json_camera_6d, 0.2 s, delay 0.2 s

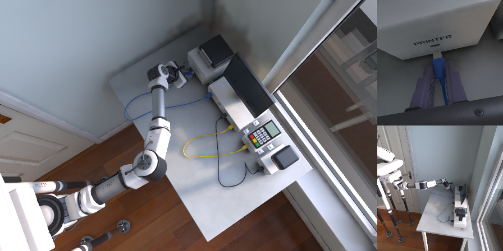R -4 -232 1206, 51 -15 84, 55 82 -18, 16. Base. Camera 1182, 0 -21 -98
{"arm": {"position": [-0.004, -0.232, 1.206], "rotation": [0.661, -0.556, -0.504, 0.547, 0.817, -0.183], "gripper": 0.016}, "base": [0.000, 0.000, 0.000]}

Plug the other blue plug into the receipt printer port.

{"arm": {"position": [-0.001, -0.234, 1.207], "rotation": [0.659, -0.556, -0.506, 0.547, 0.816, -0.185], "gripper": 0.009}, "base": [0.000, 0.000, 0.000]}
